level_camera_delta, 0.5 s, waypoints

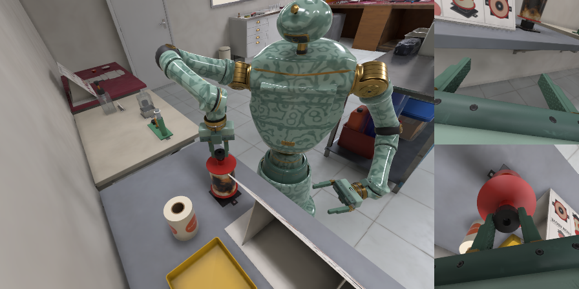R -39 469 533, 0 100 0, 100 0 -4, 36. L 353 715 492, -99 7 -11, -11 0 99, 110. Base. Camera 1457, -6 63 78, 99 10 0

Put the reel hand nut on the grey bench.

R500495500500500500490 L497497501493501499460 B500500500
